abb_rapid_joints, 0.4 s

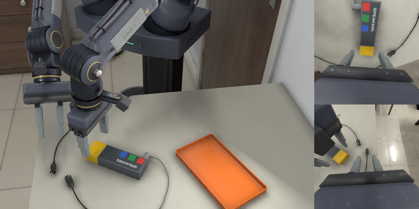R joints -35 71 -15 63 19 12 144, 668 166 76, 55 44 -71, 69 -72 9, 34. L joints 10 56 11 60 -32 67 -74, 622 263 60, 0 0 -100, 99 11 0, 75. Torso joints 456. Camera 1062 703 700, -65 -39 -66, -52 86 0
T_ROB_R: MoveAbsJ [-34.7,71.2,-14.6,63.5,19.5,12.3,144.3], vmax, fine, tool0;
T_ROB_R: g_MoveTo 33.7;
T_ROB_L: MoveAbsJ [9.6,56.1,10.5,59.7,-31.5,66.7,-74.4], vmax, fine, tool0;
T_ROB_L: g_MoveTo 75.0;
Set_torso [456.5];

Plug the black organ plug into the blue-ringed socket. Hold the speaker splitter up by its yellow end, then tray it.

T_ROB_R: MoveAbsJ [-26.0,77.1,-1.3,60.8,19.8,-2.1,139.6], vmax, fine, tool0;
T_ROB_L: MoveAbsJ [9.6,55.9,10.5,59.8,-31.5,66.7,-74.2], vmax, fine, tool0;
